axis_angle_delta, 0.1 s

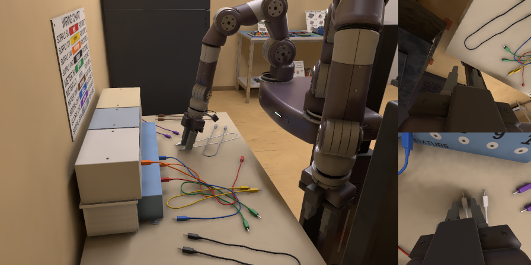R 407 -191 825, 29 11 -95, 35 -94 0, 30. L 201 445 956, -10 -18 -98, 41 -90 12, 32. Base. Camera 551 933 1415, -15 -89 -43, -99 16 1

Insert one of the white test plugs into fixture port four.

right position: 0.0 0.0 -0.6; rotation: -0.13 -0.99 -0.01 0.2
left position: 0.0 0.0 0.0; rotation: -0.23 -0.97 -0.04 0.1
